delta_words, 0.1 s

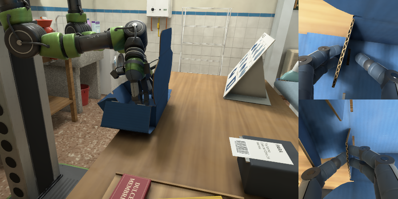R -17 276 629, 18 97 -19, 24 14 96, 0, tips 0 -7 145, 12 7 146, -12 7 146. L 45 320 849, 52 85 -11, -20 0 -98, 25, tips 0 21 145, 12 -19 147, -12 -23 146. Base. Camera 1206, 1 37 93, 100 -3 0

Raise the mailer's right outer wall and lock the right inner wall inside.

R right 1 down 4 near 1 tipaway 0t500524486i500480490m500482491 L left 2 up 28 away 2 tipaway 0 open 2t500500499i500499500m500497501 B500500500
